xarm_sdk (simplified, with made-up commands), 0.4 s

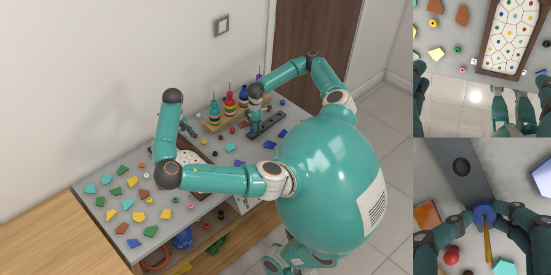R 425 -181 34, 0 0 -100, -87 49 0, 21, tips 0 -18 145, 12 20 147, -12 20 147. L 476 240 252, 0 0 -100, 0 -100 0, 126, tips 0 75 145, 12 -74 147, -12 -74 147. Base. Camera -371 991 1434, 48 -51 -71, -76 -65 -4
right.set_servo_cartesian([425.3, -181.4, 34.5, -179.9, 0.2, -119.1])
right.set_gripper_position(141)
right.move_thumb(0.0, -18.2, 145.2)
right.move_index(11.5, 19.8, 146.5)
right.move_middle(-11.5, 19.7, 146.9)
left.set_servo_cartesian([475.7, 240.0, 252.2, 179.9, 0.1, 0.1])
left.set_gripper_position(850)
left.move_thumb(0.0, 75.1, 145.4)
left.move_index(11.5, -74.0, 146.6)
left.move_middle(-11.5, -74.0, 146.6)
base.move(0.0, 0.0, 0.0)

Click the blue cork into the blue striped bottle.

right.set_servo_cartesian([425.2, -181.4, 34.4, -179.9, 0.2, -119.1])
right.set_gripper_position(35)
right.move_thumb(0.0, -2.1, 138.6)
right.move_index(11.5, 6.7, 142.5)
right.move_middle(-11.5, 6.7, 141.9)
